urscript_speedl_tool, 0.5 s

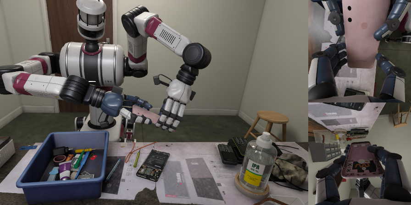R -12 261 579, 94 34 9, -10 0 99, 74, tips 0 -42 145, 23 27 146, 0 49 146, -23 27 145. L 49 278 585, -37 93 -4, -8 1 100, 73, tips 0 51 145, 23 -41 146, 0 -40 146, -23 -40 146. Camera 431, 2 35 94, 100 -6 0

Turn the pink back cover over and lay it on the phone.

speedl(in_tool([0.000, 0.000, 0.000, 0.00, 0.00, 0.00]), a=5) # right
rq_move(58) # right
set_thumb([0.000, -0.023, 0.000]) # right
set_index([0.000, 0.046, 0.002]) # right
set_middle([0.000, 0.024, 0.001]) # right
set_ring([0.000, 0.044, 0.002]) # right
speedl(in_tool([0.000, 0.000, 0.000, 0.00, 0.00, 0.00]), a=5) # left
rq_move(137) # left
set_thumb([0.000, 0.000, 0.000]) # left
set_index([0.000, 0.000, 0.000]) # left
set_middle([0.000, 0.000, 0.000]) # left
set_ring([0.000, 0.000, 0.000]) # left
